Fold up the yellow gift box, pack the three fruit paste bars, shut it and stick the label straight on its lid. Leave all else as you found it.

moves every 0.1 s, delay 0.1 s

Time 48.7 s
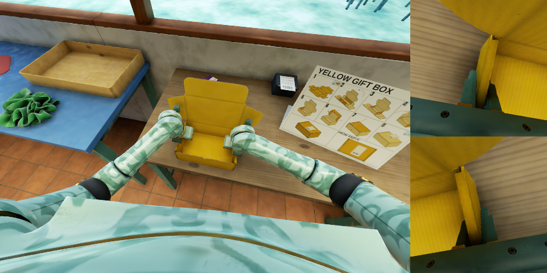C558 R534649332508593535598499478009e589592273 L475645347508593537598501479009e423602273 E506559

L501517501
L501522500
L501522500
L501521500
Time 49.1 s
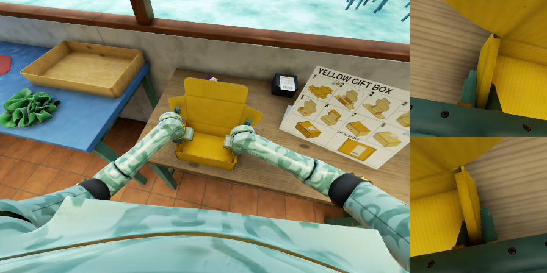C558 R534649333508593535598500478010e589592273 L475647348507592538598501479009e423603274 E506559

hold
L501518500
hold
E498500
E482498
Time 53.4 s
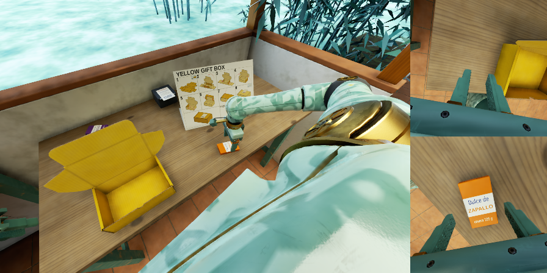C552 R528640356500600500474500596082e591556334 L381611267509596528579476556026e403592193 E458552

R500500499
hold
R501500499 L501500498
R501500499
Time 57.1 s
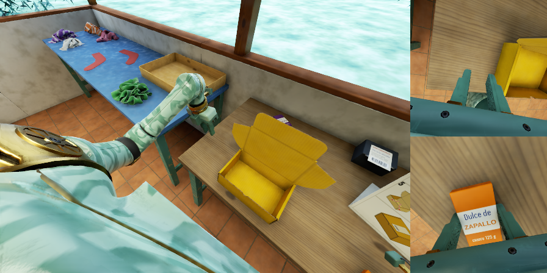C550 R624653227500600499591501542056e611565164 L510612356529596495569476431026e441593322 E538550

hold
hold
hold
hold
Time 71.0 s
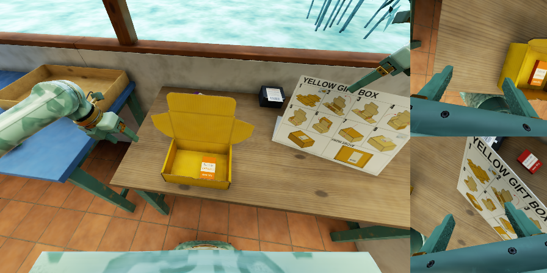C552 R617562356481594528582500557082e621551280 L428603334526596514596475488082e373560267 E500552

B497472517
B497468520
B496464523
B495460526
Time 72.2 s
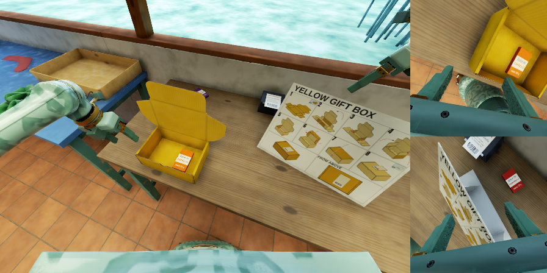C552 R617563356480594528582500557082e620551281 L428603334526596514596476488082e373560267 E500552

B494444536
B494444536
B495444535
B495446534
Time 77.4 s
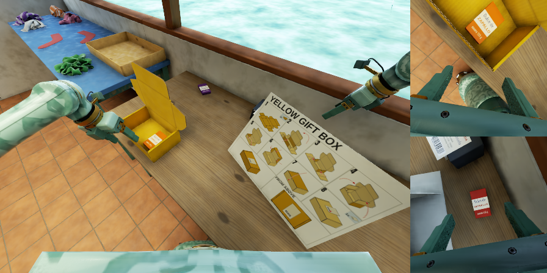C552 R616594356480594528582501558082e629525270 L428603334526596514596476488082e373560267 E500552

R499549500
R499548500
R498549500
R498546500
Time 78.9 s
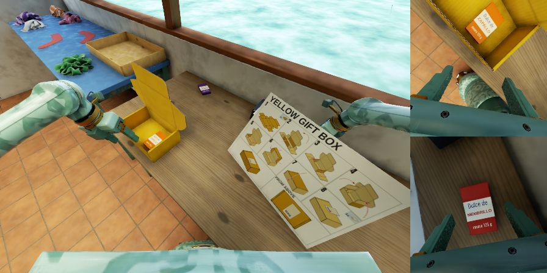C552 R614628356480594528582500558082e624540278 L428603334526596514596476488082e373560267 E500552

hold
R498512502e494503508
R495524504500500499500e490511512
R496527503e490515511
R498523500
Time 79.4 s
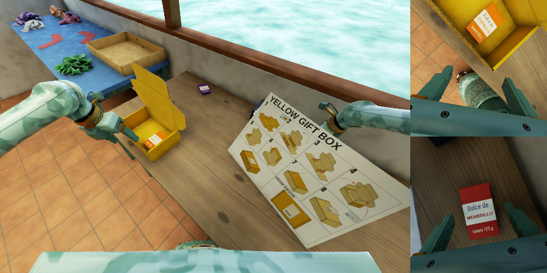C552 R613633357480594528582500558082e622542281 L428603334526596514596476488082e373560267 E500552

R500513499
hold
hold
R500499500500500500473
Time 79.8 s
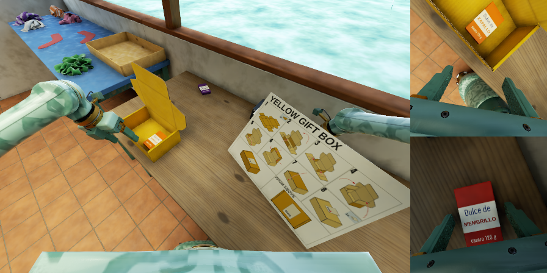C552 R613640357481594528582500558082e620546282 L428603334526596514596476488082e373560267 E500552

hold
hold
R500500499500500500496
hold
hold
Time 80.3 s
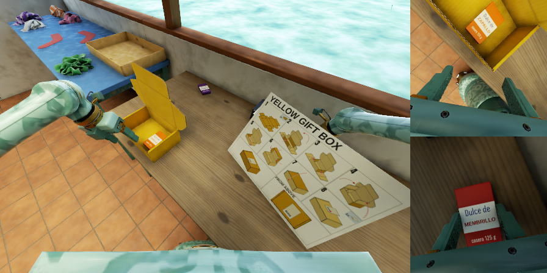C552 R613639357481594528582500558056e620546282 L428603334526596514596476488082e373560267 E500552

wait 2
R500476500 L476499503498491500500
R500453500 L453500507497482500500
R499442499 L444499507497479500500
R499443499 L443499507496478501500
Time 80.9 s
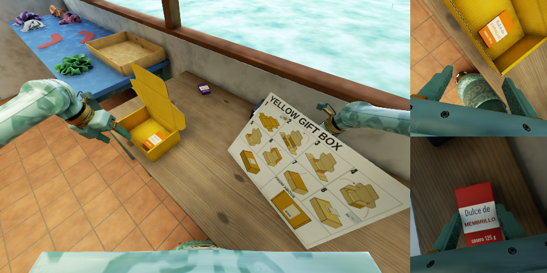C552 R613630357481594528582500558056e623540279 L418603336524596515597475501082e370557264 E500552

R500444500 L444499508496478501500
R500444500 L444500509496478501500
R499444500 L444500508497479501500
R499443500 L444499508497479501500
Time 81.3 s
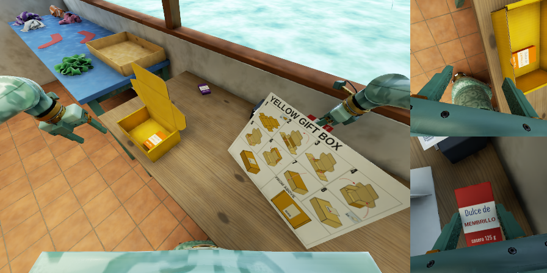C552 R613606357481594528582499558056e627530273 L393603339519597516591477534082e367552260 E500552

R500444500 L445499508496479501500
R500445499 L445500508496479502500
R495445496500503501500e500480493 L444500508497478502500
R489448491500506501500 L448499507497480502500
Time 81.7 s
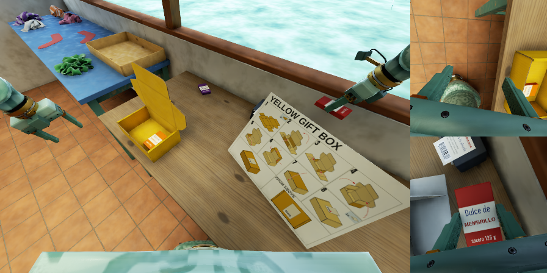C552 R613582357481594528582499558056e629523269 L369603343513598515575480563082e368551262 E500552

R480457481500511500500 L468499504498488501500
R472467472500517500500
R467480467500521500500
R463487464500522501500
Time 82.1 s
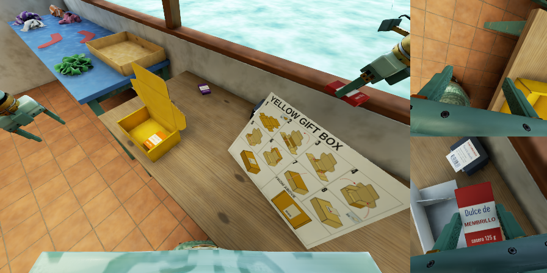C552 R605564349486594531590499543056e631517262 L355603344510598514562483577082e370551267 E500552

R461492463500523501500
R462493463500523501500
R462492462499523501500 L500500500
R464492464499521501500
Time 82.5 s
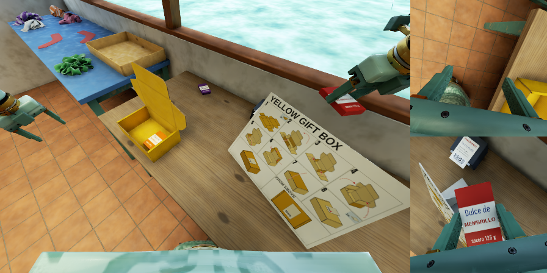C552 R589560334497594535599499510056e633516256 L355603345510599514562483576082e370551267 E500552

R477495477499513500500
hold
hold
hold
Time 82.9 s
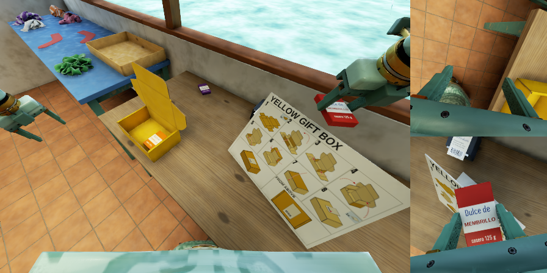C552 R579558324504594534599499490056e631511257 L355603345510599514562483576082e370551267 E500552

hold
R499499499 B500502497
B500506493
B500510487
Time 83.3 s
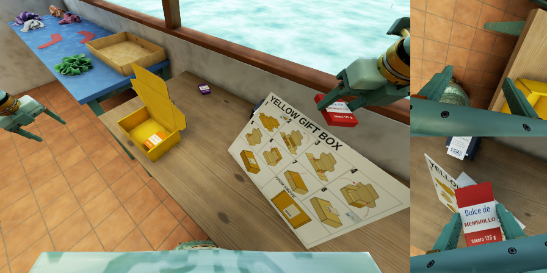C552 R579558324504594534600500490056e631511257 L355603345509599514562483576082e370551267 E500552

B499515482
B499519477
B500523472
B500526467
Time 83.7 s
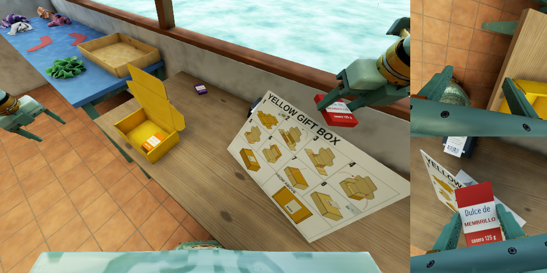C552 R579558324504594534600500490056e631511257 L355603345509599514562483576082e370551267 E500552

B500530462
B500534457
B500537453
B500540450
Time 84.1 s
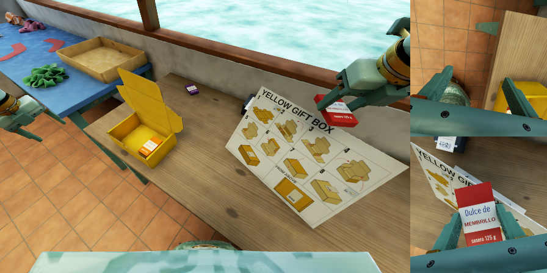C552 R579558324504594534600500490056e631511257 L355603345509599514562483576082e370551267 E500552

B500544445
B501546442
B501549439
B501551437
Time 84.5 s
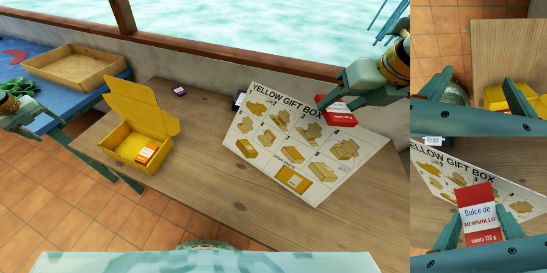C552 R579558324504594534600500490056e631511257 L355603345509599514562483576082e370551267 E500552

B501552434
B501554432
B501555431
B501556430
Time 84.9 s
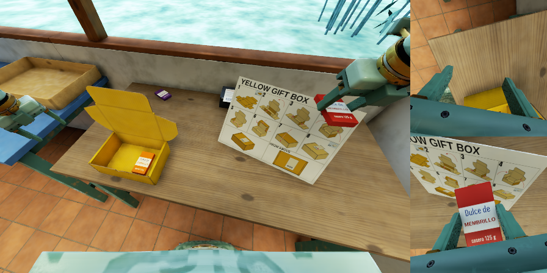C552 R579558324504594534600500490056e631511257 L355603345509599514562483576082e370551267 E500552

B501557428
B502558427
B502558428
B501558428
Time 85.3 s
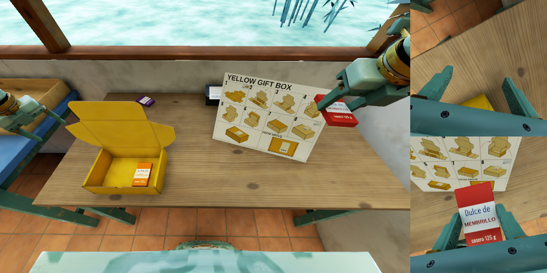C552 R579558324504594534600500490056e631511257 L355603345509599514562483576082e370551268 E500552

B501557429
B502556429
B502555431
B501553433
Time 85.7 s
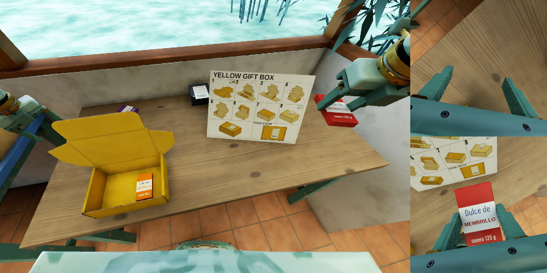C552 R579558324504594534600500490056e631511258 L355603345510599514562483576082e370551268 E500552

B501551436
B501550438
B500548441
B500544444
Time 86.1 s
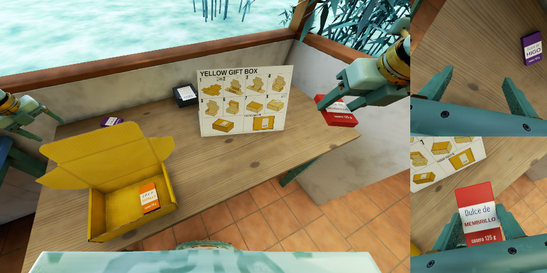C552 R579558324504594534600500490056e631511257 L355603345509599514562483576082e370551267 E500552

B500541448
B500538452
B500534457
B500532460
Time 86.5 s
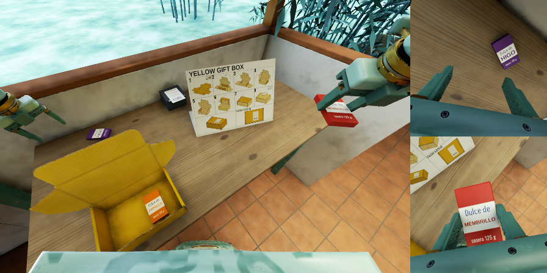C552 R579558324504594534600500490056e631511257 L355603345510599514562483576082e370551267 E500552

B500528465
B500524470
B500520475
B500516480
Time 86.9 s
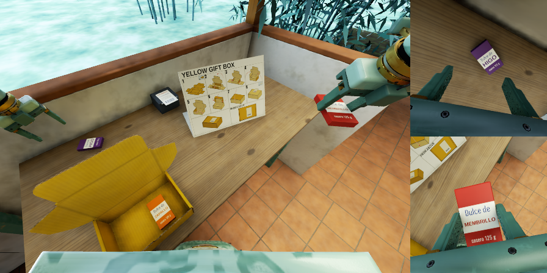C552 R579558324504594534600500490056e631511257 L355603345510599514562483576082e371551267 E500552

B500511486
B499507491
hold
hold
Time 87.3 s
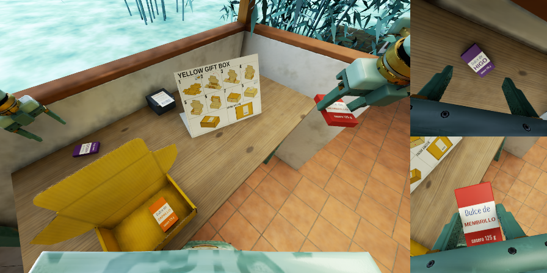C552 R579558324504594534600500490056e631511257 L355603345510599514562483576082e370551267 E500552

hold
hold
hold
hold
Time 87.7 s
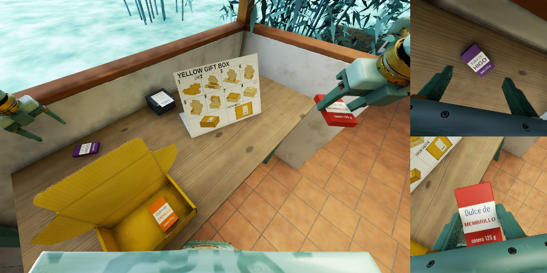C552 R579558324504594534600500490056e631511257 L355603345509599514562483576082e370551267 E500552

hold
L504511501498487500500
L508524502495475501500
L510529502494470501500
L509527502494470501500
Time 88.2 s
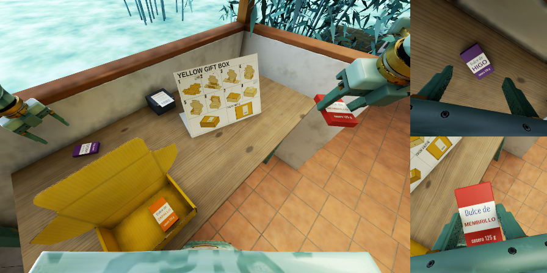C552 R579558324504594534600500490056e631511257 L357608345506599512547486587082e371553268 E500552

L509527502494470501500
L509527502495470501500
L510527502495470501500
L509525502495473501500
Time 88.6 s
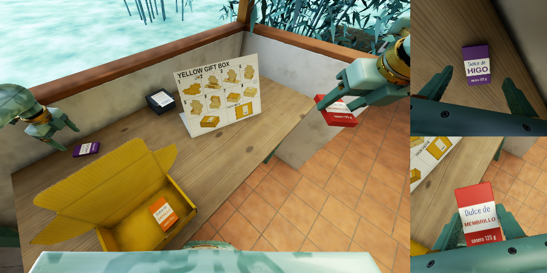C552 R579558324504594534600500490056e631511257 L360620346501600505503495600082e375557273 E500552

L506515502497483501500
hold
L500500499
hold
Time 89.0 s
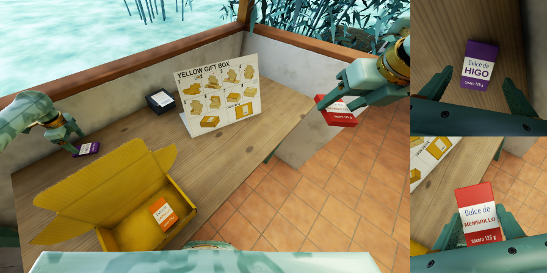C552 R579558324504594534600500490056e631511257 L363628347500600500477500597082e379560277 E500552

hold
hold
L500512499500499500500
L500525498
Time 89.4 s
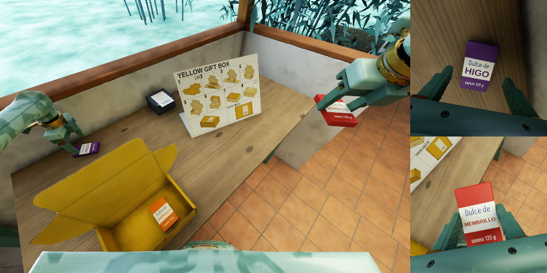C552 R579558324504594534600500490056e631511257 L363628347500600500477500597082e379560277 E500552

L500528499500499500500
L500524499
L499513499
hold
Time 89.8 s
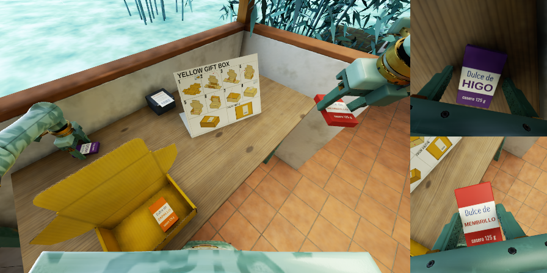C552 R579558324504594534600500490056e631511257 L363640346500600500476500597082e383565279 E500552

L500499500
L500499500500500500473
hold
hold
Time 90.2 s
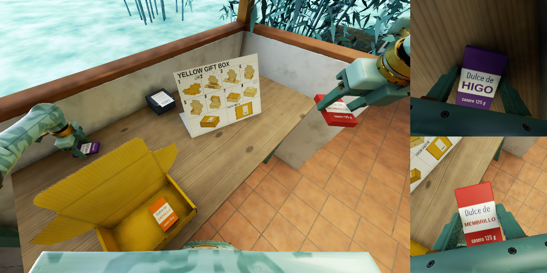C552 R579558324504594534600500490056e631511257 L363640346500600500476500597057e384565280 E500552

hold
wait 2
L500483500
L502466500
L508460500500505500500
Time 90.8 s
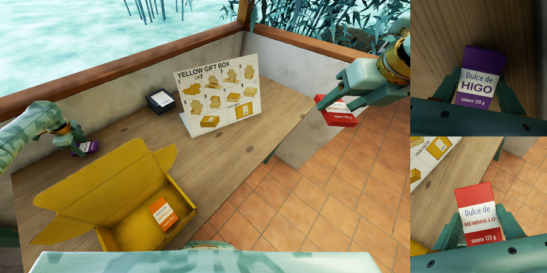C552 R579558324504594534600500490056e631511257 L363635346500600500476500597057e383564279 E500552

L516462501500511499500
L527468503500519499500
L538473504500525500500
L543476505500528500500
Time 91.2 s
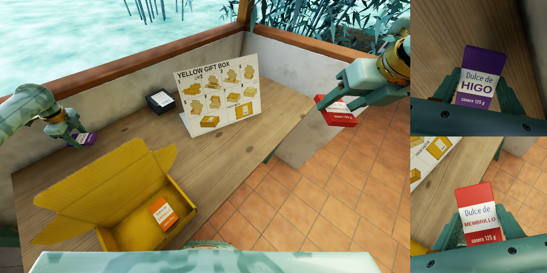C552 R579558324504594534600500490056e631511257 L372620348500600500497500600057e378559275 E500552

L544477505499529499500
L544477505499530499500
L544477506500530499500
L544477505500530500500
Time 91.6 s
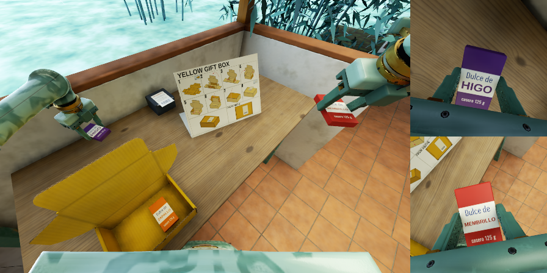C552 R579558324504594534600500490056e631511257 L391610350500600500540500592057e379558278 E500552

L541479504500528500500
L525486503500517500500
L509495501
hold
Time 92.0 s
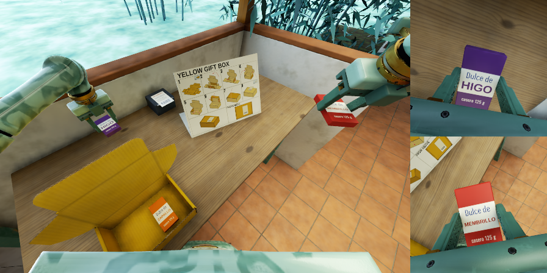C552 R579558324504594534600500490056e631511257 L404603352499600501567500575057e382556283 E500552

L499500499499500499500
L500499499
hold
hold
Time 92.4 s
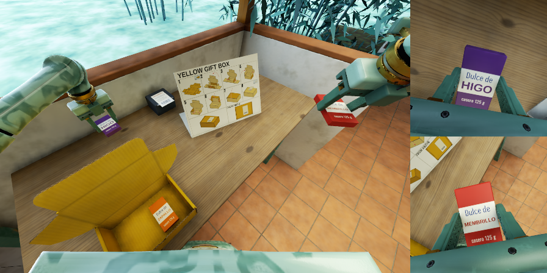C552 R579558324504594534600500490056e631511257 L404603352500600500567500574057e382556283 E500552

B499498505
B496495515
B493491526
B490488536
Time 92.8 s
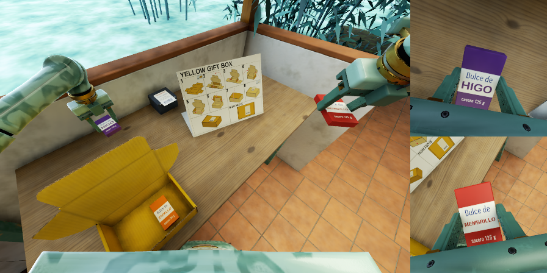C552 R579558324504594534600500490056e631511256 L404603352500600499567500574057e383556284 E500552

B488485545
B486482554
B484479560
B482476566
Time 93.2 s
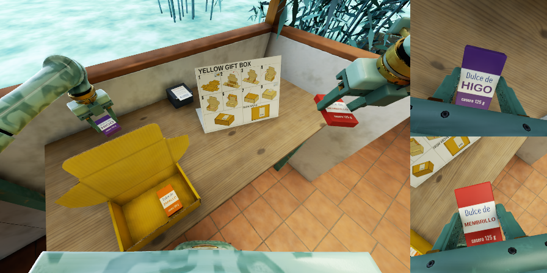C552 R579558324504594534600500490056e631511255 L404603352500600500567500574057e383556287 E500552

B481475572
B480473577
B480473578
B480473578
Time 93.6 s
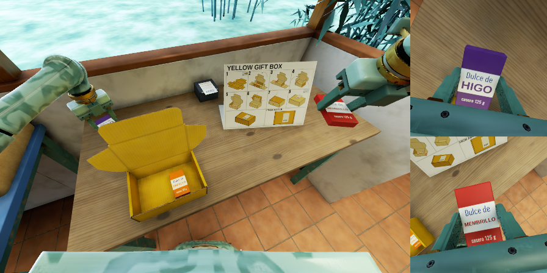C552 R579558324504594534600499490056e631511255 L404603352500600500567500574057e383556288 E500552

B480472579
B481473575
B481475572
B482477567
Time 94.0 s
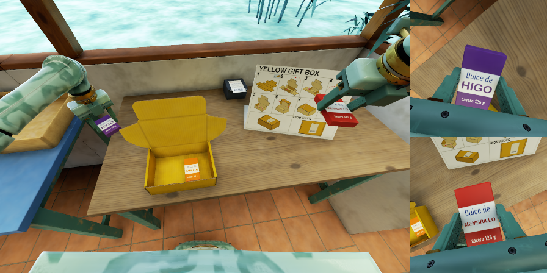C552 R579558324504594534600500490056e631511255 L404603352500600500567500574057e383556288 E500552

B484479560
B486482553
B489485544
B491488535
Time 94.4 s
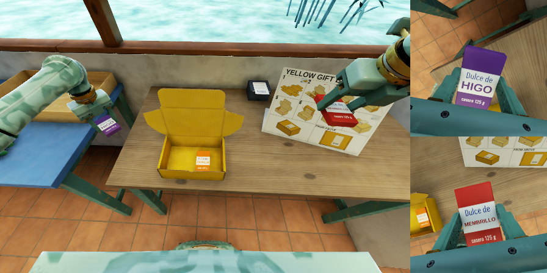C552 R579558324504594534600500490056e631511256 L404603352500600500567500574057e382556286 E500552

B493491526
B495495515
hold
hold
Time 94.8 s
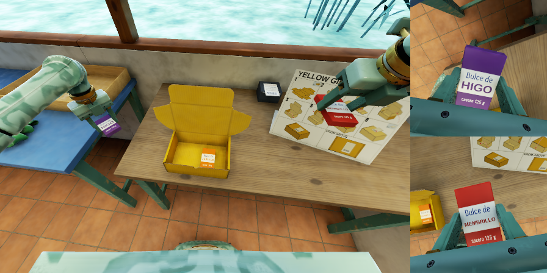C552 R579558324504594534600500490056e631511257 L404603352500600500567500574057e382556284 E500552

hold
hold
hold
R481510502e493496516 L514497497504513498500
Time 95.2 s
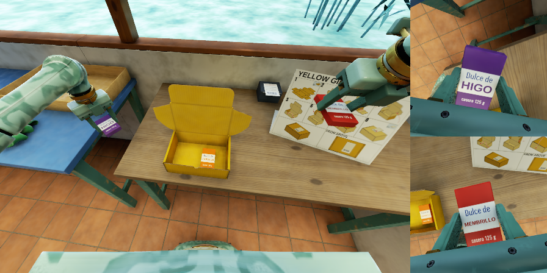C552 R579558324504594534600500490056e631511257 L404603352500600500567500574057e382556283 E500552

R462521505e483490533 L527496494507526495500
R455525506e477487539 L530495494508530494500
R453525506e473488541 L531495493509531494500
R454524505 L532494492509531494500
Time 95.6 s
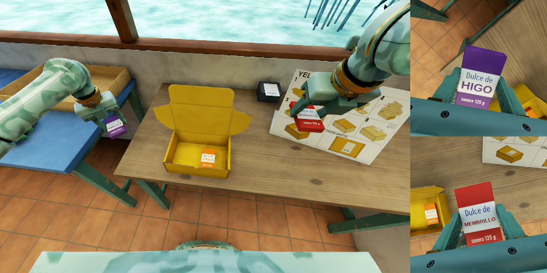C552 R564567326504594533599499490056e625507269 L415602350508599508589489545057e381559280 E500552

R455524505500501501500 L533494492508531493500
R455524506 L533494493508531493500
R455525506 L530495493508528494500
R455525506 L518497495505517497500
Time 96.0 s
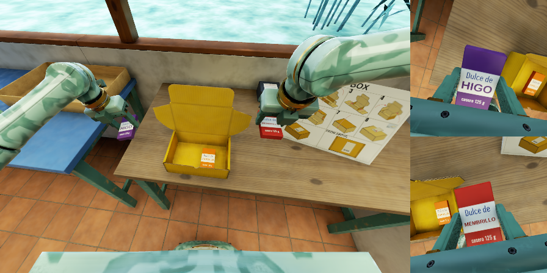C552 R544578329505594533599499489056e610504287 L429600347523596514597478498057e381563278 E500552

R455525505 L506498498502506499500
R454525505501500501500
R454524506
R455524506 L500499499
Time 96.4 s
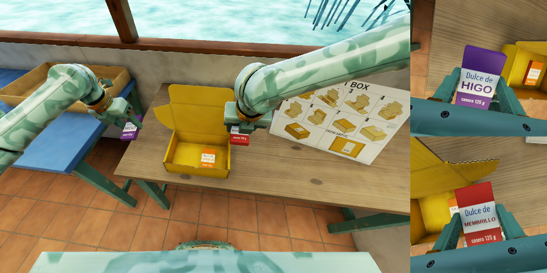C552 R525589332504594534599499489056e590507301 L432599346526596515596476487057e382564278 E500552

R455524506
R454525506500501501500
R454525506
R455524506
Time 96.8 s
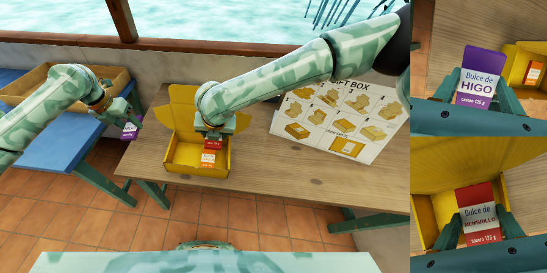C552 R505600335504594533599500488056e570514309 L432599346526596515596476487057e382564278 E500552

R456525506
R462529505
R469534504
R481537502
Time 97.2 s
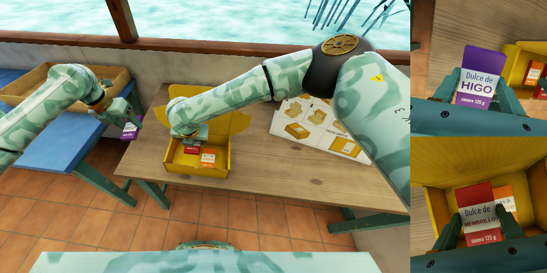C552 R488613337504594533599500488056e551526311 L432599346526596515596476488057e382564278 E500552

R492539501
R499538500501500500500
R500534500
R500528500
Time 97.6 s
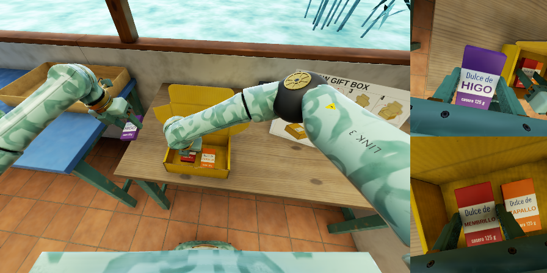C552 R484630338505594534599500488056e543539310 L432599346526596515596476488057e382564278 E500552

R501520500500500501514
R501511499
hold
hold
